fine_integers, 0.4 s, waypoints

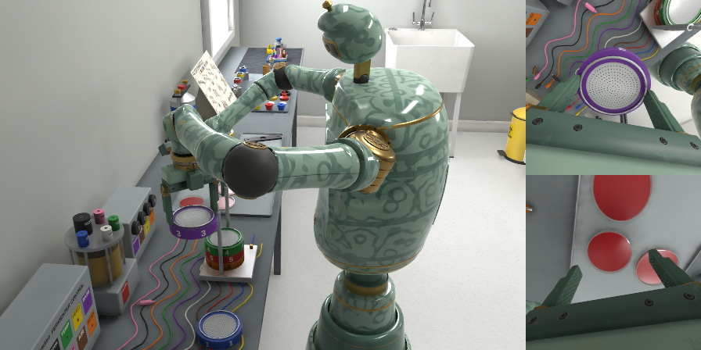R 482 -331 75, 1 1 -100, 49 -87 0, 101. L 428 234 306, -2 2 -100, -81 -58 0, 97. Base. Camera 153 1244 920, 10 -89 -45, -99 -11 -1
48191,-33057,7527,-30343,-7887,-210,10132,42812,23438,30572,-27856,14286,372,9680,0,0,0

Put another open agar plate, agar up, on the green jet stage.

47283,-32569,2311,-30341,-7902,-218,10132,42802,23456,30621,-27857,14287,373,8821,1,3,-1
